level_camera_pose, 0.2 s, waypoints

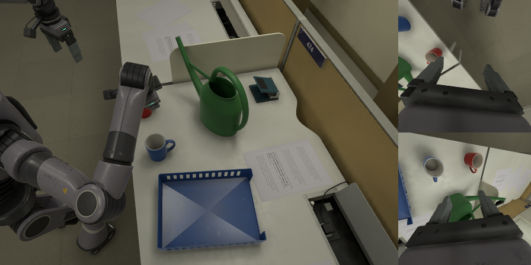R -147 595 546, -3 86 51, -46 -47 76, 64. L -454 588 741, 0 100 0, -85 0 53, 94. Camera 925, 1 82 57, 100 -1 0
R463649386497586551454453576064 L386647435500600500415500553094

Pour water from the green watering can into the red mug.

R469650388500579561463444574064
